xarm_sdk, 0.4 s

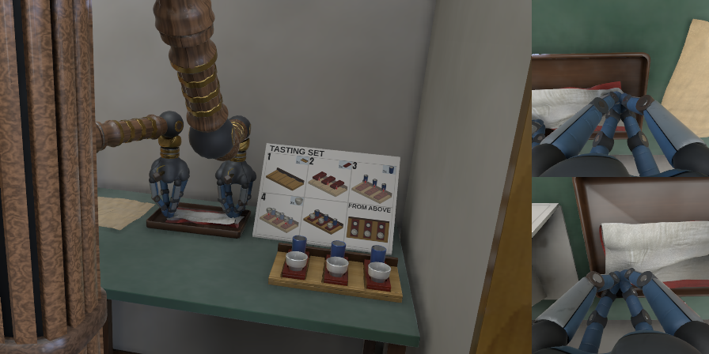R 754 -226 28, 0 0 -100, 71 70 0, 0, tips 0 -8 179, 11 0 180, 0 7 181, -11 0 180. L 680 -28 35, 0 0 -100, -71 70 0, 0, tips 0 9 181, 11 3 183, -1 -9 183, -10 1 184. Base. Camera -776 -558 617, 95 14 -28, 17 -98 6
right.set_servo_cartesian([753.5, -226.0, 28.2, 179.8, -0.1, 134.7])
right.set_gripper_position(0)
right.move_thumb(0.0, -8.0, 179.3)
right.move_index(10.6, -0.3, 180.3)
right.move_middle(-0.1, 7.3, 180.7)
right.move_ring(-10.6, -0.5, 180.2)
left.set_servo_cartesian([679.7, -28.5, 35.4, -179.9, 0.2, -134.8])
left.set_gripper_position(0)
left.move_thumb(0.0, 9.5, 180.7)
left.move_index(10.9, 2.5, 183.1)
left.move_middle(-1.3, -9.2, 183.4)
left.move_ring(-10.0, 0.8, 183.7)
base.move(0.0, 0.0, 0.0)

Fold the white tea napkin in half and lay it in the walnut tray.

right.set_servo_cartesian([752.8, -226.0, 26.3, 180.0, -0.1, 134.7])
right.move_thumb(0.0, 21.7, 158.5)
right.move_index(-31.9, 0.1, 145.5)
right.move_middle(-0.2, -35.5, 146.5)
right.move_ring(31.5, -0.1, 146.4)
left.set_servo_cartesian([682.7, -24.1, 55.0, -179.7, -0.3, -134.8])
left.move_thumb(0.0, -21.8, 158.6)
left.move_index(-37.8, -0.2, 145.8)
left.move_middle(0.1, 41.9, 144.4)
left.move_ring(42.5, -0.3, 145.0)
base.move(-0.1, 0.0, 0.0)
